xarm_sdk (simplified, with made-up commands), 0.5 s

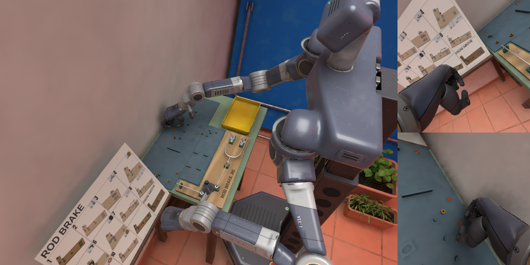R 601 -49 11, 1 1 -100, 87 50 2, 13, tips 18 27 107, 18 67 108, 6 43 74, -10 40 66, -21 40 59. L 361 397 65, 0 0 -100, -100 1 0, 3, tips 18 -34 106, 18 -60 108, 7 -44 74, -10 -40 66, -22 -39 60. Base. Camera 138 705 1005, 26 -59 -76, -92 -39 0
right.set_servo_cartesian([601.2, -49.3, 11.1, 179.1, 0.0, 119.7])
right.set_gripper_position(116)
right.move_thumb(17.7, 26.9, 106.6)
right.move_index(17.6, 66.7, 107.9)
right.move_middle(6.4, 43.3, 73.8)
right.move_ring(-9.8, 40.2, 65.9)
right.move_little(-21.0, 39.5, 59.2)
left.set_servo_cartesian([361.3, 396.8, 64.6, 180.0, -0.2, -90.5])
left.set_gripper_position(30)
left.move_thumb(17.7, -33.7, 106.3)
left.move_index(18.5, -60.4, 107.7)
left.move_middle(6.6, -43.9, 74.2)
left.move_ring(-9.8, -40.0, 65.9)
left.move_little(-21.7, -38.7, 59.5)
base.move(0.0, 0.0, 0.0)

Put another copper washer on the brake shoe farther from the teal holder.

right.set_servo_cartesian([600.1, -49.0, -6.5, 179.1, 0.0, 119.8])
right.set_gripper_position(108)
right.move_thumb(17.7, 29.0, 106.3)
right.move_index(17.6, 64.7, 107.7)
right.move_middle(6.5, 43.3, 73.9)
right.move_ring(-9.9, 40.4, 65.7)
right.move_little(-21.5, 39.4, 58.4)
left.move_thumb(17.8, -33.8, 106.3)
left.move_index(18.6, -60.8, 107.7)
left.move_middle(6.6, -44.0, 74.4)
left.move_ring(-9.8, -40.8, 65.3)
left.move_little(-21.5, -38.7, 59.6)
base.move(-0.1, 0.1, 0.0)
